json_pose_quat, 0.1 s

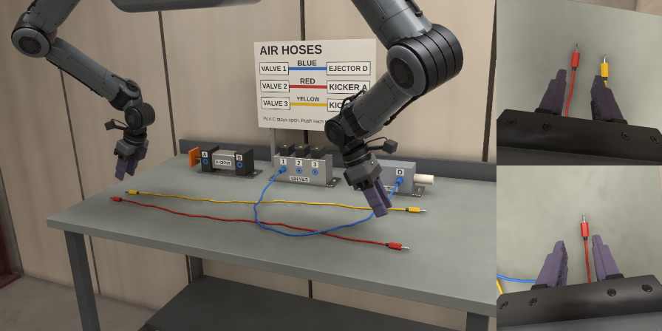R 224 -335 948, 3 -45 -89, -100 -7 0, 36. L 211 468 948, 0 45 -89, 100 -1 0, 36. Base. Camera -869 -630 1420, 82 49 -30, 50 -87 -6
{"right": {"position": [0.224, -0.335, 0.948], "rotation": [0.159, 0.710, -0.665, 0.167], "gripper": 0.036}, "left": {"position": [0.211, 0.468, 0.948], "rotation": [0.163, -0.692, -0.684, -0.162], "gripper": 0.036}, "base": [0.000, 0.000, 0.000]}

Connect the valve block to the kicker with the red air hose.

{"right": {"position": [0.218, -0.337, 0.943], "rotation": [0.166, 0.695, -0.679, 0.166]}, "left": {"position": [0.204, 0.477, 0.942], "rotation": [0.167, -0.674, -0.702, -0.158]}}
